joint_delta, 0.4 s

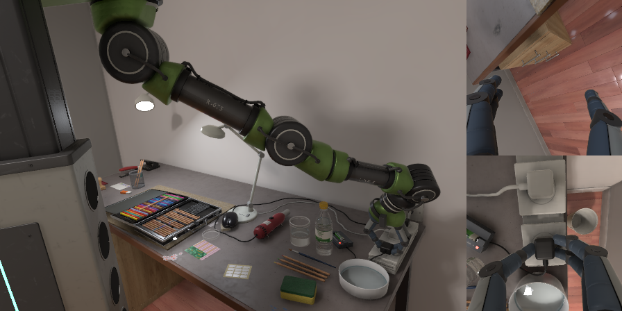R joints 102 49 23 32 -99 34, 27 -814 729, 11 -15 -98, -80 -60 0, 24, tips 0 -20 143, 12 21 146, -12 20 145. L joints 5 30 62 -1 -104 -5, 689 277 743, 48 0 -88, -88 0 -48, 126, tips 0 75 145, 12 -74 147, -12 -74 147. Torso joints 560. Camera -608 -263 1252, 94 -19 -28, -22 -97 -9

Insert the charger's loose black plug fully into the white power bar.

R501502482496510495485t500526489i500478492m500479493 L496499509498493504500 T498
